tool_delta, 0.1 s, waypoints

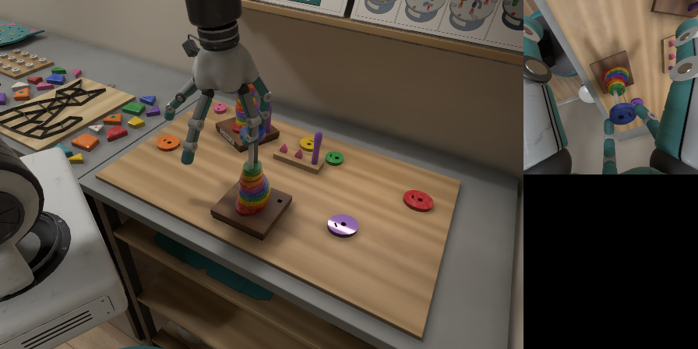R -41 353 542, 10 99 0, 96 -10 -25, 124, tips 0 -118 127, 112 -36 129, 30 37 148, -28 33 146, -112 -36 129. Base. Camera 570, 2 65 76, 100 -3 0

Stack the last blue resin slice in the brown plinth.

R500498516499500501485t500500500i500500500m488497499r512498498l501501500 B500500500
